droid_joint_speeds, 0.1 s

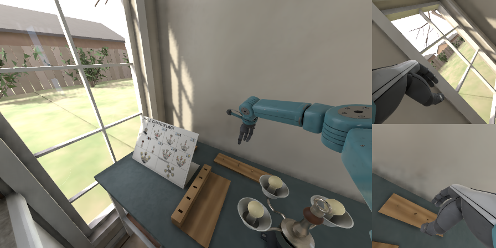R joints 113 52 -118 66 80 -75 83, 586 -494 216, -8 19 -98, 38 -90 -21, 61, tips 15 9 124, 21 85 126, 4 85 125. L joints 144 32 -27 27 38 -90 -17, 534 472 777, 57 -1 -82, -82 0 -57, 30, tips 16 -24 124, 21 -69 125, 4 -69 125. Torso joints 291. Base. Head -18 28. Camera 161 -29 614, 83 -28 -48, -31 -95 0

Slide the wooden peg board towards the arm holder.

[0.36, 0.00, 0.10, 0.41, 0.02, -0.49, 0.23, 0.37, 0.000, 0.000, 0.000, 0.000, 0.000, 0.000, 0.000, 0.000, 0.000, -0.10, 0.04, 0.02, 0.15, 0.02, -0.05, 0.04, 0.69, 0.000, 0.000, 0.000, 0.000, 0.000, 0.000, 0.000, 0.000, 0.000, 0.010, 0.000, 0.000, 0.00, 0.00, 0.00]
